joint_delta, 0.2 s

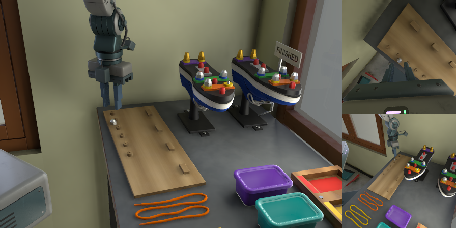R joints 1 39 11 111 -13 31 12, 534 66 832, 1 0 -100, 12 -99 0, 27. Torso joints 510. Base. Camera -107 -527 1229, 76 47 -44, 54 -84 3

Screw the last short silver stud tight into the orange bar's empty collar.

R502514503502487486480500 B500500500
